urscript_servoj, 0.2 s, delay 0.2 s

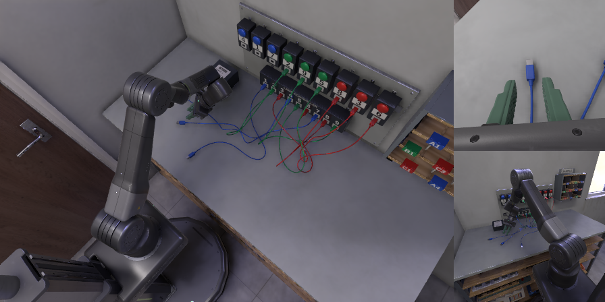R joints -15 60 63 41 81 52, 557 230 88, -43 56 -71, 79 61 0, 30. Torso joints 530. Base. Camera 230 -451 1145, 25 37 -90, 66 -74 -12
servoj([-0.2586, 1.0392, 1.1034, 0.7174, 1.4139, 0.9019])
rq_move(186)
set_torso([0.530])
set_base([0.000, 0.000, 0.0000])

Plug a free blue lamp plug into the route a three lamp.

servoj([-0.3271, 1.1103, 1.1537, 0.7663, 1.2904, 0.8612])
rq_move(193)
set_base([0.000, 0.000, 0.0001])
